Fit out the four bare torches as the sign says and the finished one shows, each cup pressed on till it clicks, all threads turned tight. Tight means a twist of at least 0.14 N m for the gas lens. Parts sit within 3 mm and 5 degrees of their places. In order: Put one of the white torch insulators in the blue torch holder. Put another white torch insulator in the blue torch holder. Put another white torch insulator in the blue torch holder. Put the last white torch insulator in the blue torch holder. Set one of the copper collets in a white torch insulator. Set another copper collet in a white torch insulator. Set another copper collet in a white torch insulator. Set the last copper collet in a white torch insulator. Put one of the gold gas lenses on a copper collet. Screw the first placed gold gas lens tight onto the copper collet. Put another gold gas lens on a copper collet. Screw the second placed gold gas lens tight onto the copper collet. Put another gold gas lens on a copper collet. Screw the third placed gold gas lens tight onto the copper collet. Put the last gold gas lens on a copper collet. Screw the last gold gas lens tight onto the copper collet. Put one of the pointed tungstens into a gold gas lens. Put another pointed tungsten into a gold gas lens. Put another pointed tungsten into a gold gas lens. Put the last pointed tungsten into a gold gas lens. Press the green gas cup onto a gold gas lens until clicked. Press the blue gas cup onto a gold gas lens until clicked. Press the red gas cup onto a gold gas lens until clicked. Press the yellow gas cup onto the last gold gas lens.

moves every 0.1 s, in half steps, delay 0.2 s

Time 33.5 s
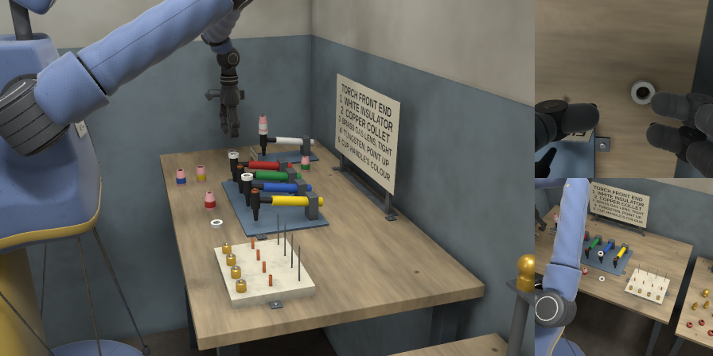C522 R466634688500600498475501597041t500468658i515531660m485531660e478508587

hold
R498498498
hold
hold
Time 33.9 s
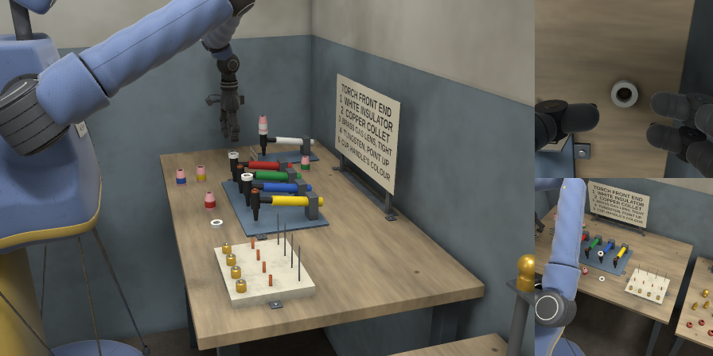C522 R465638692500600500475500597041t500468658i515531660m485531660e478512590

hold
hold
R500498498
hold
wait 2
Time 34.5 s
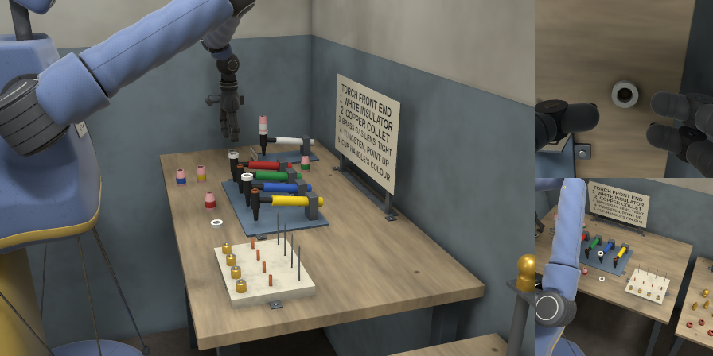C522 R465639692500600500475500597041t500468658i515531660m485531660e478512590

R496510500
R496524500
R498538502
R498542502
